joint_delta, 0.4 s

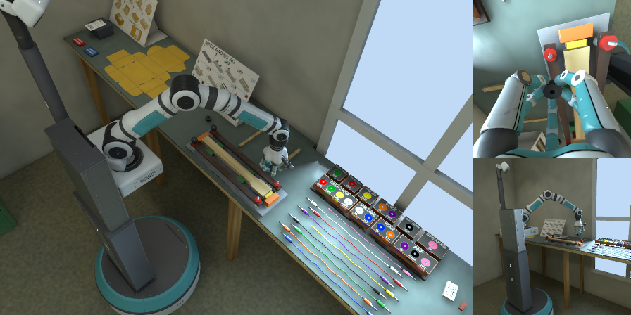R joints 38 43 83 0 54 -153, 547 -385 138, 0 0 -100, -41 91 0, 27, tips 0 -22 146, 20 -7 145, 13 18 145, -12 17 145, -20 -6 145. Torso joints 754. Base. Camera -278 -961 1446, 45 43 -78, 73 -69 3

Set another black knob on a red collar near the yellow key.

R534550433500517426485t500516491i481506489m490481488r511481488l517507490 B500500500
